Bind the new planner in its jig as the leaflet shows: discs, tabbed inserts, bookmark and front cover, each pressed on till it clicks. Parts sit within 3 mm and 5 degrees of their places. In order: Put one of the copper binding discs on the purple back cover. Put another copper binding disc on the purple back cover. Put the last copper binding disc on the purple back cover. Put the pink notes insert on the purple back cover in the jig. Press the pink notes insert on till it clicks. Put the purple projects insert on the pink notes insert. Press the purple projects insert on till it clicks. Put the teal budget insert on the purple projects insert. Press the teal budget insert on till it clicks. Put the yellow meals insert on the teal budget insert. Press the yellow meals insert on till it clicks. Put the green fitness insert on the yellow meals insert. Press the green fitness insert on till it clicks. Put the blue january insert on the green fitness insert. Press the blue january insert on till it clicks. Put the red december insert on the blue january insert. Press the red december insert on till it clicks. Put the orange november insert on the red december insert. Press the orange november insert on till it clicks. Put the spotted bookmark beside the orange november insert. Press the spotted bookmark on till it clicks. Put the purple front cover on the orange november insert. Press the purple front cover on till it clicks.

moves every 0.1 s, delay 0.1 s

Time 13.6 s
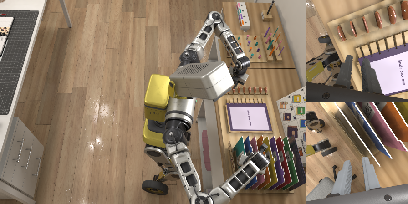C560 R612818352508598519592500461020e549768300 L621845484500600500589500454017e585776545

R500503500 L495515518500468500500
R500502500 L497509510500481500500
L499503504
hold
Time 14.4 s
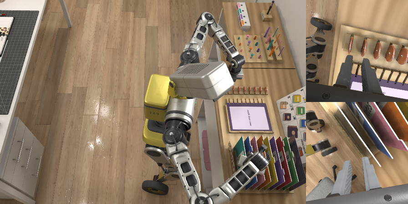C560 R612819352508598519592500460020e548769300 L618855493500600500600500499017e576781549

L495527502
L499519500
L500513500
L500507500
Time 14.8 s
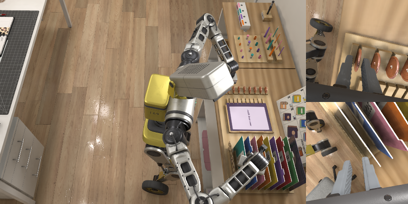C560 R612819352508598519592500460020e548769300 L614867494500600500600500500017e578782549

L500502500
hold
L500500500500500500483
L500500500
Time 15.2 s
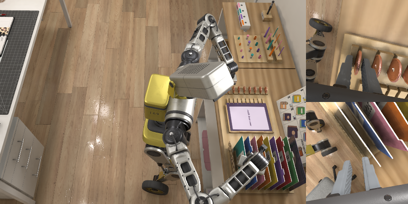C560 R612819352508598519592500460020e548769300 L614869494500600500600500500017e579782548

hold
hold
L499497500
L500486498
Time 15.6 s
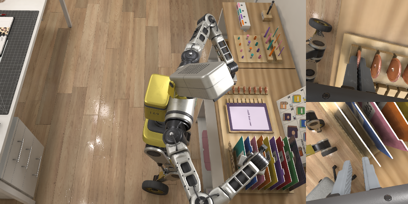C560 R612819352508598519592500460020e548769300 L615869494501600500600499500003e579782548

L502476493
L512478478
L521488464e544496480
L521501458e550499473
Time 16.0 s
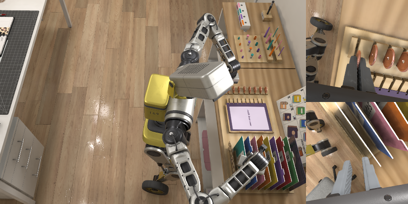C560 R611819352509598519592500460020e548769300 L616862490501600499600499500003e581781547

L514511461e543502472
Re501500500 L507517476e527505479
L502521491
L500521499
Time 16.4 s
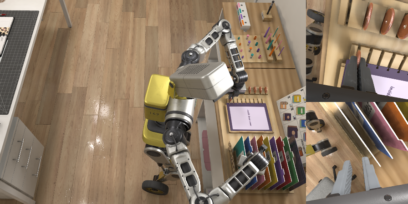C560 R612819352508598519592500460020e548769300 L623865474500600500600500500003e599781536

L500519500500500500500
L499513500
hold
hold
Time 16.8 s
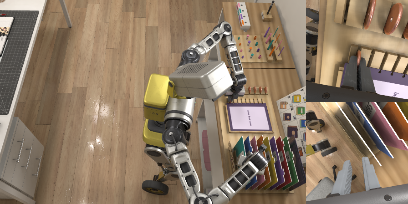C560 R611819352509598519592500461020e548769300 L623870474501600500600499500003e600783535

hold
L499505501
L499499501500500501514
R501499500 L499498501
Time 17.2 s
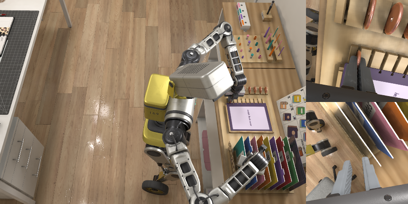C560 R612819352508598519592500460020e548769300 L623870474500600500600500500003e600783535

hold
hold
L500497500
L500485503
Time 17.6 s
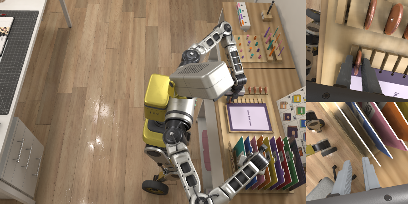C560 R612818352508598519592500460020e548769300 L623869474500600500600500500017e600783535

L500473508
L500475522
L500484535
L500493542
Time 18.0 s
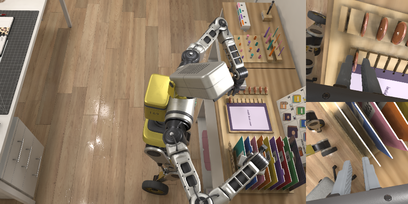C560 R612819352508598519592500460020e548769300 L623860481500600500600500500017e594781540

L500499540
L500502524
L499501508
hold
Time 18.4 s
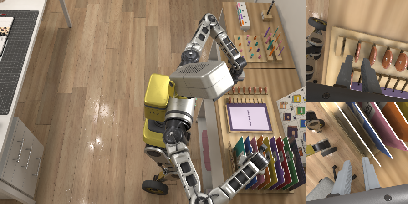C560 R612819352508598519592500460020e548769300 L623859494500600500600500500017e580781547

hold
L501515500
L501528500
L500526500
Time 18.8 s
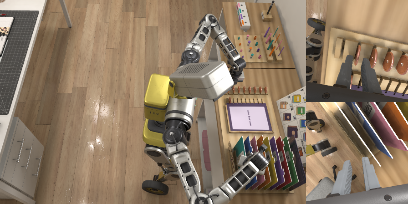C560 R612819352508598519592500460020e548769300 L623863494500600500600500500017e581782547

L500515500
L500507500
hold
hold
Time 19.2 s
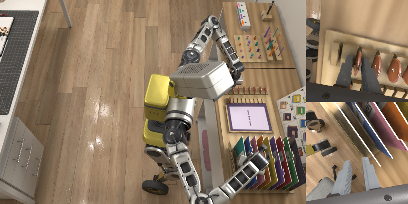C560 R612819352508598519592500460020e548769300 L623869494500600500600500500017e584783546

L500499500500500500483
hold
L500500500
hold
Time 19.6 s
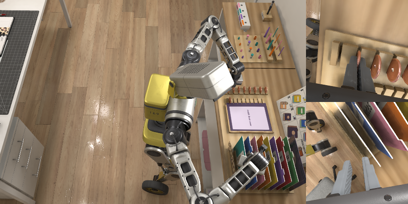C560 R612819352508598519592500460020e548769300 L623869494500600500600500500003e584783546

L499498499
L500487498
L501476493
L508478479e517493492
L516488464e536493481
